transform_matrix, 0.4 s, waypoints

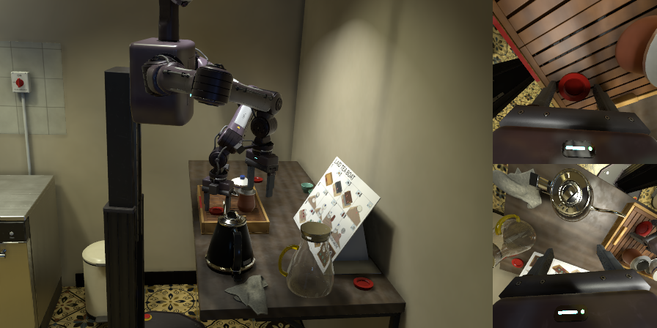R 397 -227 1091, 0 0 -100, -63 77 0, 85. L 244 -10 910, 0 -1 -100, 94 -35 0, 73. Base. Camera 379 -1665 1640, -2 95 -31, 100 4 6
right matrix: -0.773 -0.634 0.000 0.397 -0.634 0.773 0.001 -0.227 -0.001 0.001 -1.000 1.091; gripper: 0.085
left matrix: 0.349 0.937 0.001 0.244 0.937 -0.349 -0.005 -0.010 -0.005 0.003 -1.000 0.910; gripper: 0.073
base: 0.000 0.000 0.000

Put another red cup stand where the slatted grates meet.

right matrix: -0.766 -0.643 0.003 0.397 -0.643 0.766 -0.001 -0.227 -0.002 -0.003 -1.000 1.092
left matrix: 0.349 0.937 -0.003 0.244 0.937 -0.349 0.000 -0.010 -0.001 -0.003 -1.000 0.930
